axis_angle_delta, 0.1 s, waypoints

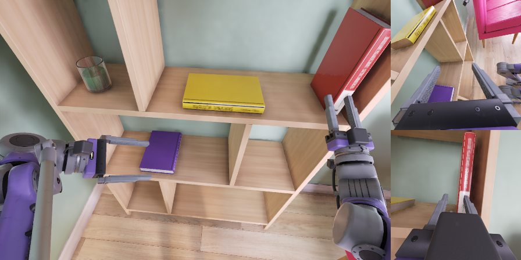R 526 -327 983, 94 0 35, 0 -100 0, 39. L 359 168 879, 40 -77 -51, -91 -25 -33, 80. Head 6 46. Camera 88 8 1291, 69 7 -72, 10 -99 0

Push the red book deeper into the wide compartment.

right position: -0.5 0.0 0.0; rotation: 0.02 -0.94 0.34 0.2
left position: 0.0 0.0 0.0
